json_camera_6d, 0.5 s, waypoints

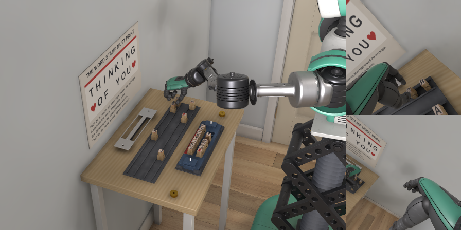R 243 -458 1704, 0 80 60, -93 -23 30, 96, tips 15 -12 123, 21 106 124, 4 106 125, -13 107 122, -28 104 102. L 3 -61 1799, -15 75 64, 91 36 -20, 10, tips 15 -29 124, 15 -65 126, 6 -44 74, -10 -40 66, -21 -39 60. Base. Camera 1939, 0 -80 -60
{"right": {"position": [0.243, -0.458, 1.704], "rotation": [-0.379, 0.557, -0.739, -0.925, -0.228, 0.303], "gripper": 0.096, "thumb": [0.015, -0.012, 0.123], "index": [0.021, 0.106, 0.124], "middle": [0.004, 0.106, 0.125], "ring": [-0.013, 0.107, 0.122], "little": [-0.028, 0.104, 0.102]}, "left": {"position": [0.003, -0.061, 1.799], "rotation": [0.382, -0.553, 0.741, 0.911, 0.359, -0.203], "gripper": 0.010, "thumb": [0.015, -0.029, 0.124], "index": [0.015, -0.065, 0.126], "middle": [0.006, -0.044, 0.074], "ring": [-0.010, -0.040, 0.066], "little": [-0.021, -0.039, 0.060]}, "base": [0.000, 0.000, 0.000]}

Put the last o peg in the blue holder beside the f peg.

{"right": {"position": [0.244, -0.458, 1.703], "rotation": [-0.379, 0.557, -0.739, -0.925, -0.229, 0.303], "gripper": 0.096, "thumb": [0.015, -0.012, 0.123], "index": [0.021, 0.106, 0.124], "middle": [0.004, 0.106, 0.125], "ring": [-0.013, 0.107, 0.122], "little": [-0.028, 0.104, 0.102]}, "left": {"position": [0.002, -0.043, 1.811], "rotation": [0.383, -0.553, 0.740, 0.910, 0.362, -0.202], "gripper": 0.011, "thumb": [0.015, -0.029, 0.124], "index": [0.015, -0.064, 0.126], "middle": [0.006, -0.044, 0.074], "ring": [-0.010, -0.040, 0.065], "little": [-0.021, -0.039, 0.060]}, "base": [0.000, 0.000, 0.000]}
